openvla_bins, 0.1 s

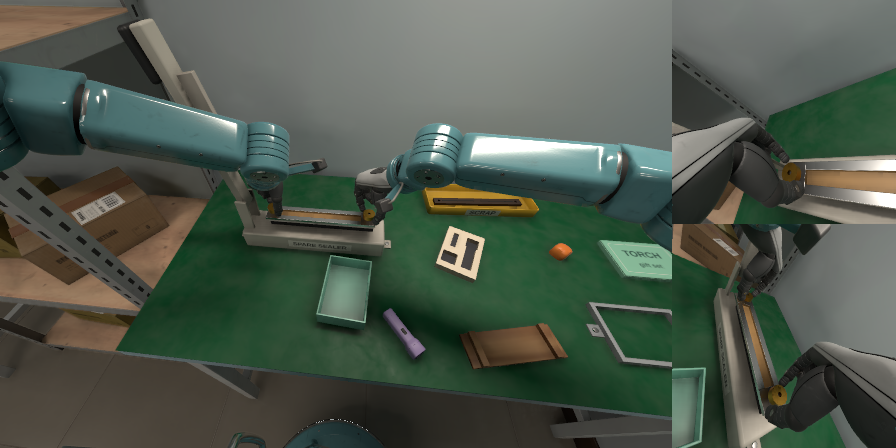R 73 -24 559, 1 67 75, -54 -63 57, 18, tips 14 24 124, 15 70 125, 6 44 69. L -142 -44 575, 0 66 75, 53 64 -56, 19, tips 16 -23 124, 16 -69 125, 7 -44 68. Base. Camera 513, 0 -66 -75

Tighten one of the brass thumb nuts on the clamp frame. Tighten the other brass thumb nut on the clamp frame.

128 128 128 129 108 105 50 128 128 128 128 128 128 128 128 128 128 128 128 128 108 105 50 128 128 128 128 128 128 128 128 129 128 128 128
